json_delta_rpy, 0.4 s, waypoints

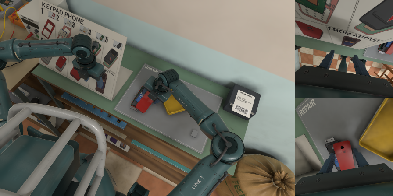R 512 -10 29, 5 31 -95, -10 -95 -31, 57. L 418 214 105, 0 0 -100, 1 -100 0, 58. Base. Camera 81 -170 826, 46 18 -87, 46 -88 6

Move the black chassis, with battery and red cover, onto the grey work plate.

{"right": {"position": {"x": 0.0, "y": 0.0, "z": -2.0}, "rotation": {"roll": -0.5, "pitch": 0.3, "yaw": 0.3}, "grip": 0.37}, "left": {"position": {"x": 0.1, "y": -0.1, "z": -0.3}, "rotation": {"roll": 0.0, "pitch": 0.2, "yaw": -0.5}}, "base": {"forward": 0.4, "left": 0.1, "turn_left": 0.0}}
